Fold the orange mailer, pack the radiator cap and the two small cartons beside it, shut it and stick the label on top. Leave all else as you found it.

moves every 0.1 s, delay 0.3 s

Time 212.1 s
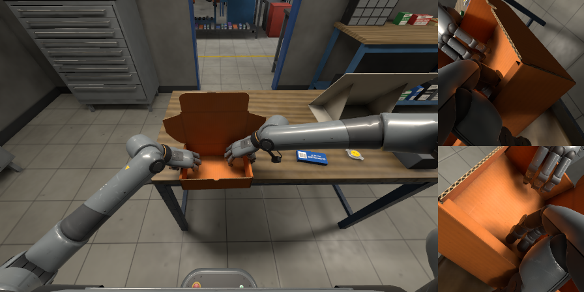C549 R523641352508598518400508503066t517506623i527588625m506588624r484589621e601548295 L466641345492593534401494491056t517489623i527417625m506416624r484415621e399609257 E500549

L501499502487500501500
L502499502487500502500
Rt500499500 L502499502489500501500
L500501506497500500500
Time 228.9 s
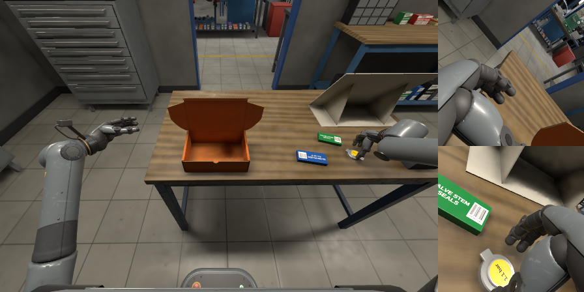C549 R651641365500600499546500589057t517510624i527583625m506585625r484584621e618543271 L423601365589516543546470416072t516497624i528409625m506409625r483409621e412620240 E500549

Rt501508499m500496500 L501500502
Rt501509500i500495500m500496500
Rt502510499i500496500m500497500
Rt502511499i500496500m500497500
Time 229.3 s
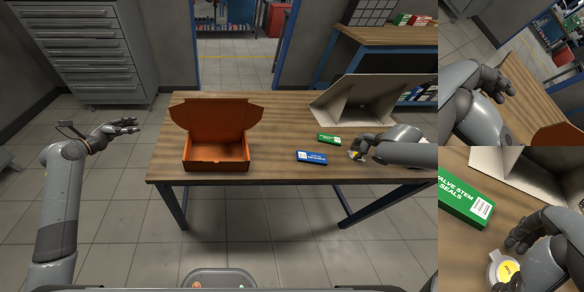C549 R652643365501600500546500589049t516515623i527580625m506582624r485578621e619545272 L423601365589515543546470416072t516497624i528409625m506409625r483409621e413620241 E500549

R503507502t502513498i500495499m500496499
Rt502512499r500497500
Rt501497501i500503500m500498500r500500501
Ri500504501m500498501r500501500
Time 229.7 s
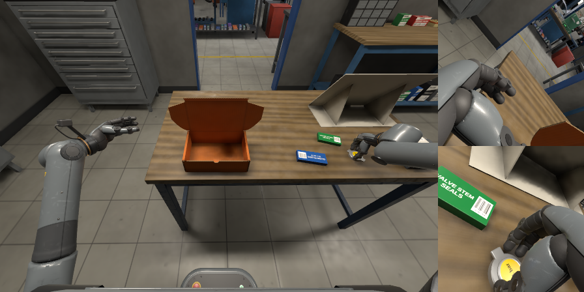C549 R651643365500600500546500589040t516519623i526574624m506577624r485575621e619545273 L423601365589515543546470416072t516497624i528409625m506409625r483409621e413620241 E500549

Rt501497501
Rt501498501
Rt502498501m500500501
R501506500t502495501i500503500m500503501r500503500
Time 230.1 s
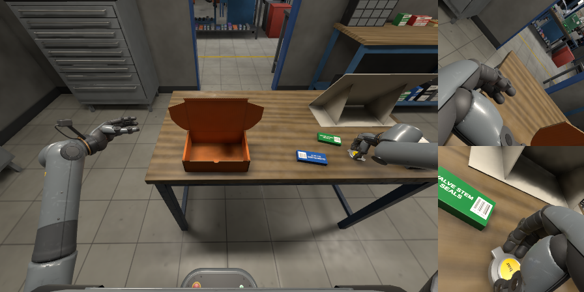C549 R652643365501600500546500589039t516519623i526574624m506575624r485575621e619545273 L423601365589515543546470416072t516497624i528409625m506409625r483409621e413620241 E500549

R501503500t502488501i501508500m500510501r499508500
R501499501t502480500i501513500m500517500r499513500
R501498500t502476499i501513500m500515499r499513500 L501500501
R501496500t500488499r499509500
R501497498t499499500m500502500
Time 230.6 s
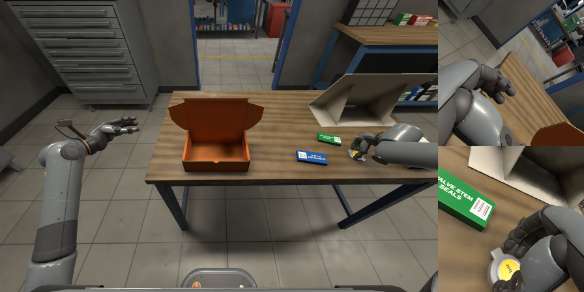C549 R652643365501600500546500589042t516518623i526577625m506576625r485577621e619544272 L423601365589515543546470416072t516497624i528409625m506409625r483409621e412620241 E500549

R503499497t499505500
R504501496
R504501497
Rm500500499
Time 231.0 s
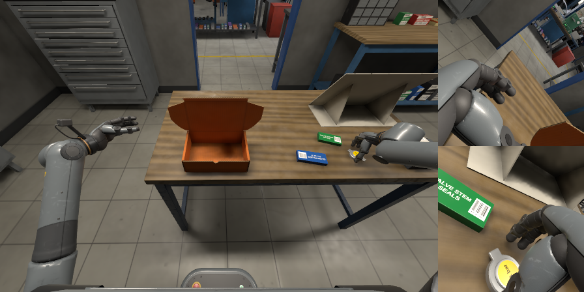C549 R652642365501600500546500589079t518497623i528591625m506593625r483592621e619544271 L423601365589516543546470416072t516497624i528409625m506409625r483409621e412620241 E500549

R500500499
R499503500
R499505501
R499506501
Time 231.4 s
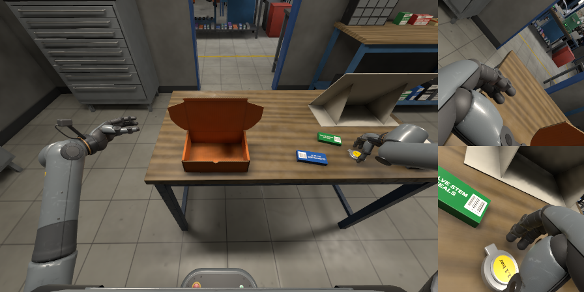C549 R653642364501600500546500589074t517501623i528591625m506592625r483592621e619544270 L423601365589516543546470416072t516497624i528409625m506409625r483409621e412620240 E500549

R500506500
hold
hold
hold
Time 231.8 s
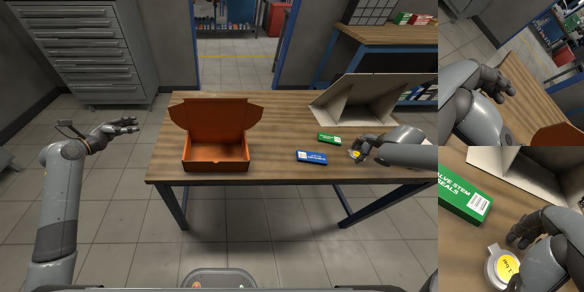C549 R652644364501600500546500589074t517501623i528591625m506592624r483592621e619545271 L423601365589516543546470416072t516497624i528409625m506409625r483409621e412620240 E500549

hold
hold
R500500498
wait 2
R500500500
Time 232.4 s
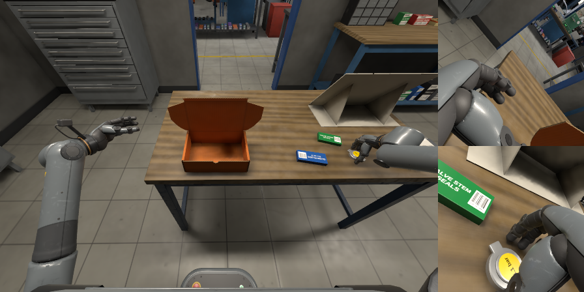C549 R653645364501600500546500589074t517501623i528591625m506592624r483592621e619546271 L423601365589516543546470416072t516497624i528409625m506409625r483409621e412620240 E500549

hold
Rt499504500i500498500m500497500r500498500
Rt499510500i499492500m500491500r501492500
Rt500513500i499489500m500488500r501488500
Rt500512500i499489500m500488500r501488500
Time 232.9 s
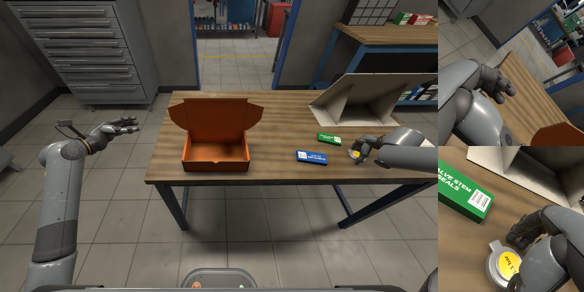C549 R653645363501600500546500589074t517501623i528591625m506592624r483592621e619546270 L423601365589516543546470416072t516497624i528409625m506409625r483409621e412620240 E500549

Rt500501500i500501500m500500501r501494500
Rt500504500i500498500m500499500r500496500
Rt501510499i500495499m500499499
Rt501516498i499490499m500495499r500497500
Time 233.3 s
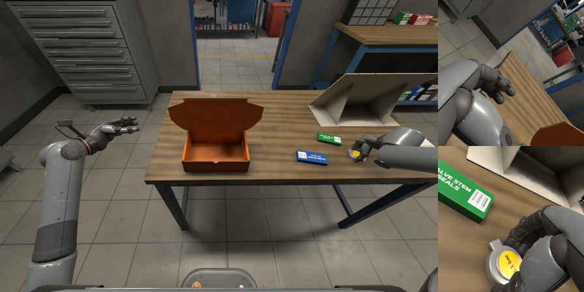C549 R653645363501600500546500589050t517514623i527580625m506579624r485579621e619546271 L423601365589516543546470416072t516497624i528409625m506409625r483409621e412620240 E500549

hold
Rt501515498i499490499m500494499r500497500
hold
Rm500494499r500498500
hold
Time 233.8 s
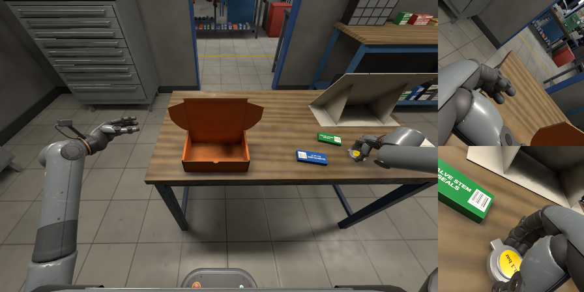C549 R653645363501600500546500589047t517517623i527580625m506580624r485576621e619546271 L423601365589516543546470416072t516497624i528409625m506409625r483409621e412620240 E500549

hold
R500477500
R500454500
R498445499500500501500
R494448499
R482461499499497500500
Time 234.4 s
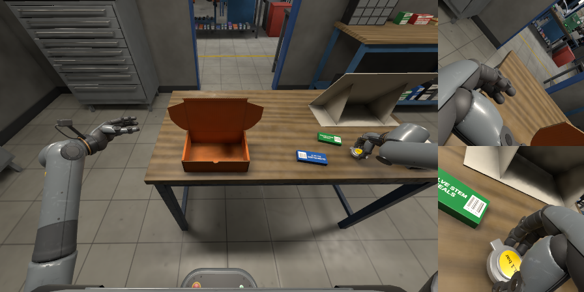C549 R653638363501600500546499589047t516516623i527580625m506579624r485573621e619543269 L423601365589516543546470416072t516497624i528409625m506409625r483409621e412620240 E500549

R470476498499495500500 L500500500
R458488497499494501500
R449495496498493501500
R446499496498492500500e500496496
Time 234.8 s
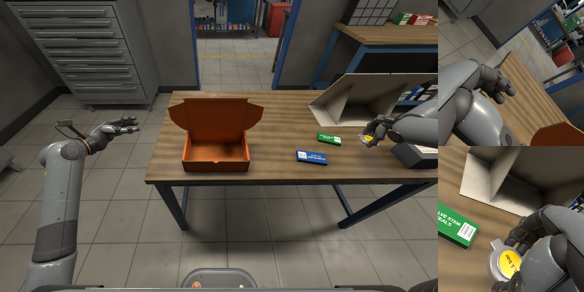C549 R648619363500600500544500590047t516516623i527580625m506579624r485573621e621534261 L423601365589516543546470416072t516497624i528409625m506409625r483409621e412620241 E500549

R446500496498492500500e499495499
R446500496499492501500e499497501
R446500495499492501500
R446500495498492501500
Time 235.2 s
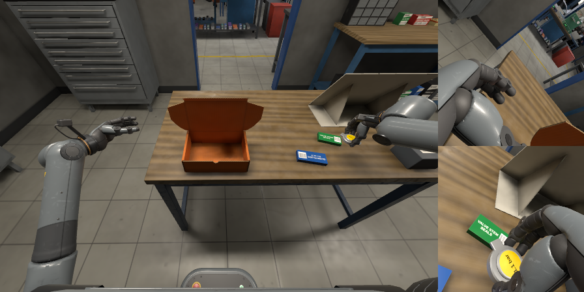C549 R626617361500600498534502594047t516516623i527580625m506579624r485573621e622532256 L423601365589516543546470416072t516497624i528409625m506409625r483409621e412620240 E500549

R446500495498492501500
R446499496498492501500
R447500496498493501500
R447500496499493501500e493497518
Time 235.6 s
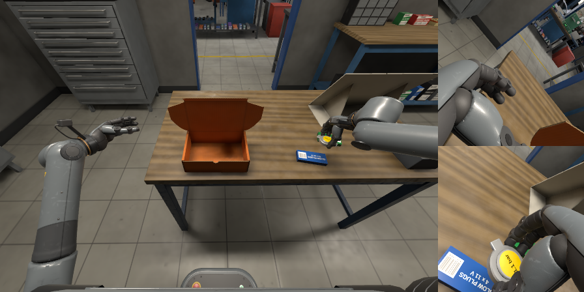C549 R602617360500600496522504597047t516516623i527580625m506579624r485573621e621531257 L423601365589516543546470416072t516497624i528409625m506409625r483409621e412620240 E500549

R447500495499492501500
R446498496498492501500
R446499496498493501500
R446499498500495500500
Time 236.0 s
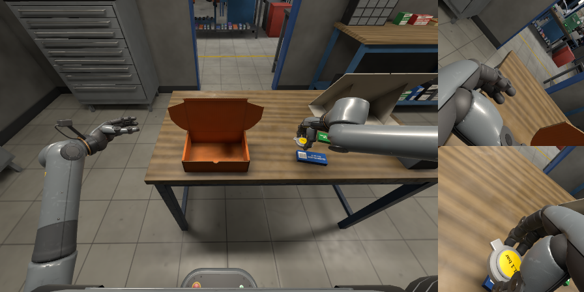C549 R581618358500600494513506599047t516516623i527580625m506579624r485573621e619531264 L423601365589516543546470416072t516497624i528409625m506409625r483409621e412620240 E500549

R447499499501497500500e482500530
R446499500e478498532
R446499500502500500500e476501532
R446499501502500500500e474504532
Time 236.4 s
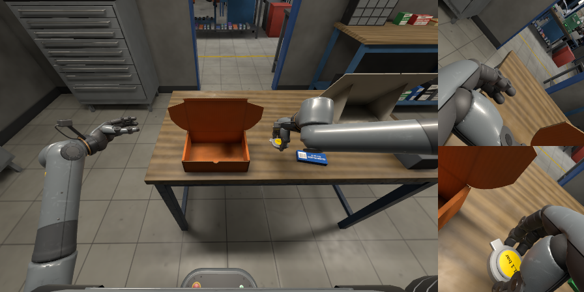C549 R554617357500600492502508600047t516516623i527580625m506579624r485573621e614531274 L423601365589516543546470416072t516497624i528409625m506409625r483409621e412620240 E500549

R447498501502500501500e470503531
R447499501502500501500
R446498501502499500500
R447499501502500500500
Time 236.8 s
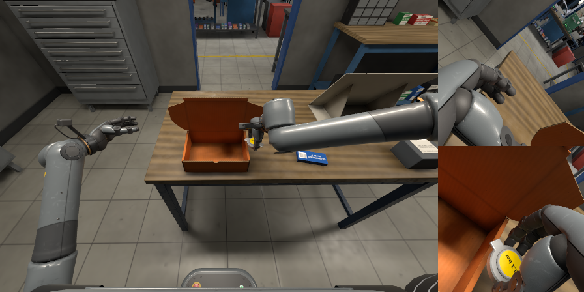C549 R534617357500600494501506600047t516516623i527580625m506579624r485573621e604531289 L423601365589516543546470416072t516497624i528409625m506409625r483409621e412620240 E500549

R447499501502500500500e458504524
R446499500502500500500e456502521
R448499501502500500500e455506518
R453504503e459509514
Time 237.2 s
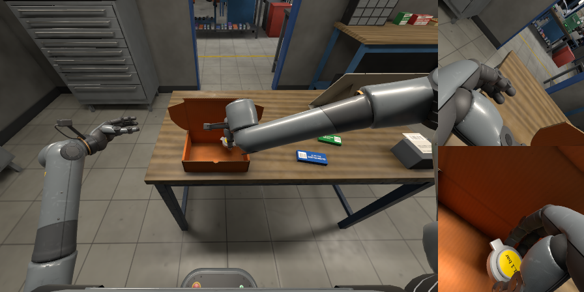C549 R507616358500600497502503600047t516516623i527580625m506579624r485573621e589534302 L423601365589516543546470416072t516497624i528409625m506409625r483409621e412620240 E500549

R461513505502500501500e465512510
R475527508
R489538511
R498542510
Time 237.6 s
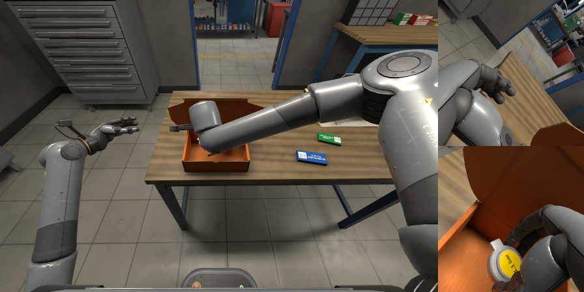C549 R485618360500600499502501600047t516516623i527580625m506579624r485573621e570536310 L423601365589516543546470416072t516497624i528409625m506409625r483409621e412620240 E500549

R501541507e491525502 L501500500
R501535503e492521501
R501527502e494515500
R502515501e497508500
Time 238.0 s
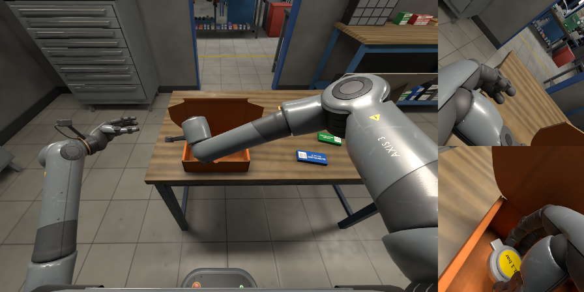C549 R480634364500600500502500600047t516516623i527580625m506579624r485573621e560547313 L423601365589516543546470416072t516497624i528409625m506409625r483409621e412620240 E500549

R501505500e500505500
hold
R501499500
Rt502512498i499493499m500496499
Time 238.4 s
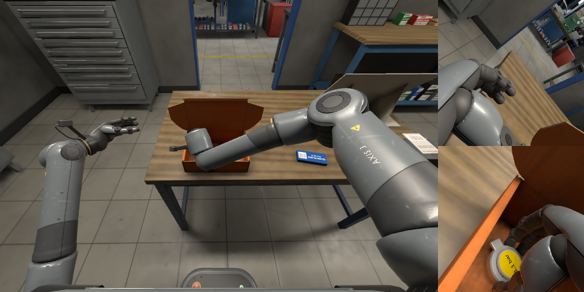C549 R480644365500600500502500600047t516516623i527580625m506579624r485573621e557553313 L423601365589516543546470416072t516497624i528409625m506409625r483409621e412620240 E500549

Rt501504500i500498500m500499500
Rt500499500i500501500m500501500r500501500
Rt500499500i500501500m500501500r500502500
R500497500t500498500i500502500m500502500r500503500
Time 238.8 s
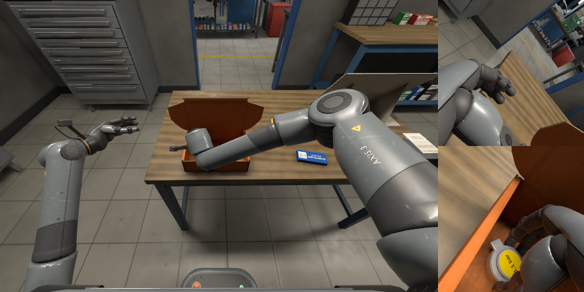C549 R480644365500600500502500600047t517516623i527580625m506579624r485573621e557554313 L423601365589516543546470416072t516497624i528409625m506409625r483409621e412620240 E500549

R500489500t500498500i500502500m500503500r500503500
R501478499t500493500i500505500m500506500r499507500
R501466497t500488500i501510500m500510500r499515500e507477500 Le501500500
R501457495t500485500i501514500m500514500r498518500e507472499
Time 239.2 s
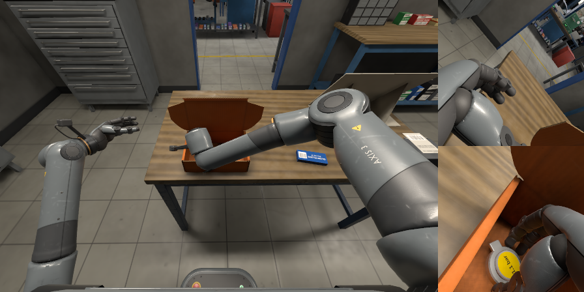C549 R480643365500600500502500600051t517514624i527582625m506581624r485575621e558554313 L423601365589516543546470416072t516497624i528409625m506409625r483409621e412620240 E500549

R504456491t500483499i501514500m500517500r498519500e512472497
R510462488t500487499i501509500e517474495
R521473489499499499500i500505500r499508499
R531482492498499499500i500503500
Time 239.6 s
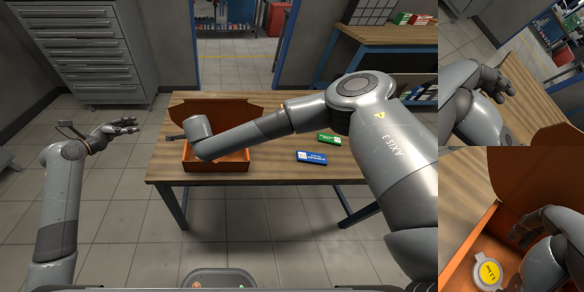C549 R480630364499600501502499600072t517503624i528592625m506592625r484590622e561545312 L423601365589516543546470416072t516497624i528409625m506409625r483409621e412620240 E500549

R542492495
R550498498498500500500r500501500e542492484
R552501499497501500500e542493481
R551501499e539494479
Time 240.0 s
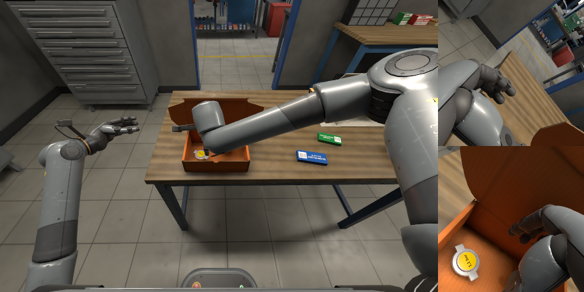C549 R491616359500600500501500600096t517490623i529603625m506604625r482603621e572536309 L423601365589515543546470416072t516497624i528409625m506409625r483409621e412620241 E500549

R551502499498500499500e536494477
R551501500
R551501500498500500500
R552501499498500500500
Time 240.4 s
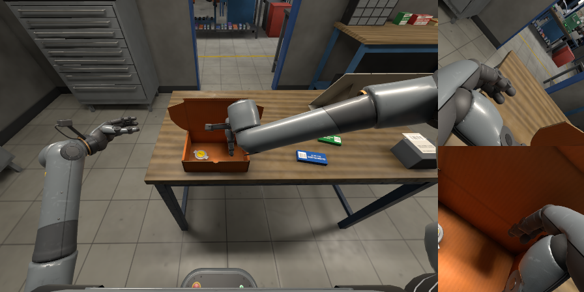C549 R514616358500600497501503600096t517490623i529601625m506604625r482604621e590533301 L423601365589516543546470416072t516497624i528409625m506409625r483409621e412620240 E500549

R552501499498500500500e526494470
R551501499498500500500
R550500499498500500500
R551501499498501499500
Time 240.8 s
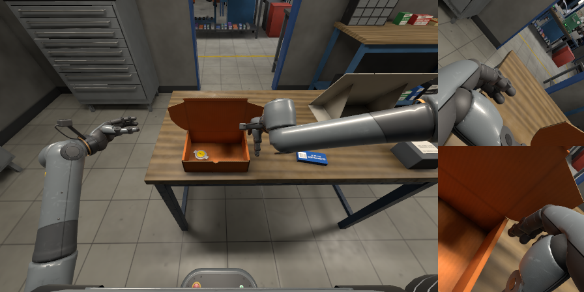C549 R537617357500600494501506600096t517490623i529601625m506604625r482604621e605532288 L423601365589516543546470416072t516497624i528409625m506409625r483409621e412620240 E500549

R552501499500503499500
R552502498502505500500
R551503498502506500500
R551503498502507499500
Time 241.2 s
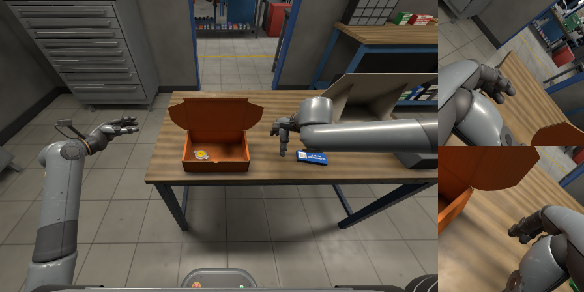C549 R559617357500600492502508600096t517490623i529601625m506604625r482604621e614530275 L423601365589516543546470416072t516497624i528409625m506409625r483409621e412620240 E500549

R551503498503507499500
R551503498503507500500
R551502498503507500500
R548502498503507499500
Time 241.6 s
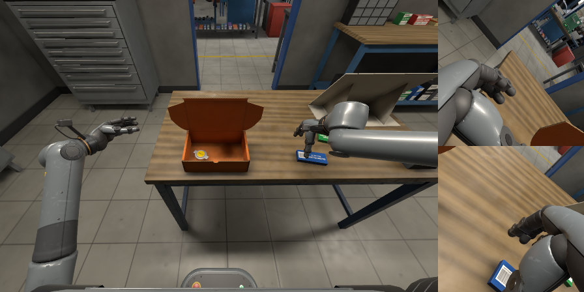C549 R582618356500600496511504599096t517490623i529601625m506604625r482604621e620532262 L423601365589516543546470416072t516497624i528409625m506409625r483409621e412620241 E500549

R530502499
hold
R500500500
hold
